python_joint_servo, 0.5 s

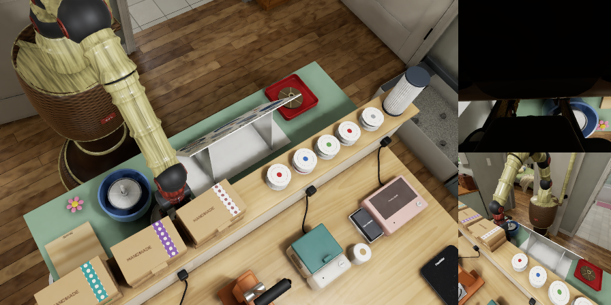R joints 4 30 30 78 0 42 3, 673 -44 891, 1 0 -100, -12 -99 0, 56. Torso joints 245. Base. Camera 1018 -250 2114, -29 35 -89, 65 75 8
arm.servo_j([0.070, 0.522, 0.519, 1.356, 0.003, 0.730, 0.047])
arm.gripper.move(0.056)
torso.move(0.245)
base.move(0.000, 0.000, 0.000)

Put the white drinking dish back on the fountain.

arm.servo_j([0.072, 0.587, 0.551, 1.336, 0.002, 0.649, 0.046])
arm.gripper.move(0.016)
